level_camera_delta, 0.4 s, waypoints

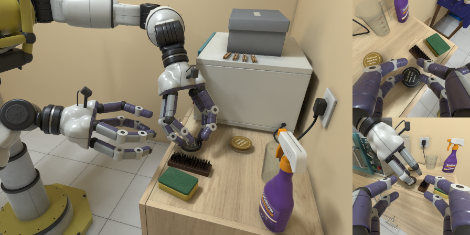R -93 411 616, 96 25 16, 16 1 -99, 85, tips 29 -55 235, 29 55 235, -29 55 234, -29 -55 235. L 61 440 631, 24 82 -52, -91 0 -42, 26, tips 29 28 232, 29 -24 231, -29 -38 235, -29 39 235. Camera 501, 0 51 86, 100 -1 0

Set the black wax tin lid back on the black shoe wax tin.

R502500480503483484500t500500500i500501500m500501500r500500500 L500501500499500500556t500528503i500469503m500481500r500517500
